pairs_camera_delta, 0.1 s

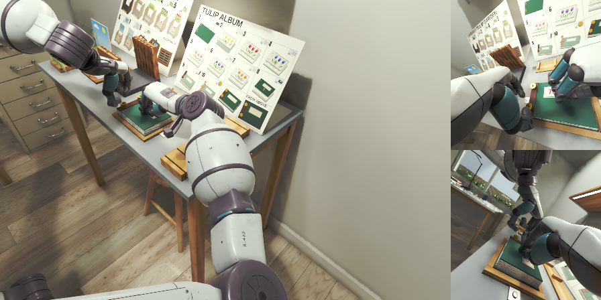R -237 -120 875, -47 29 84, -56 -83 -2, 0, tips 23 62 150, 35 69 156, 9 67 156. L -332 -163 889, -4 72 69, -19 68 -71, 15, tips 24 -34 133, 26 -83 135, 9 -55 92. Base. Camera 578, 6 -72 -69

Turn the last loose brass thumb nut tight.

R: position x=-1 y=+4 z=+6 rotation rx=-0.4 ry=+0.1 rz=-0.2 thumb thumb_x=-1 thumb_y=-5 thumb_z=+2 index index_x=-2 index_y=-7 index_z=-3 middle middle_x=-1 middle_y=-6 middle_z=-2 | L: position x=-1 y=+4 z=+4 rotation rx=+0.1 ry=-4.8 rz=-3.7 thumb thumb_x=+0 thumb_y=+0 thumb_z=+0 index index_x=+0 index_y=+0 index_z=+0 middle middle_x=+0 middle_y=+1 middle_z=-1 | base forward=+0 left=+0 turn_left=+0.0
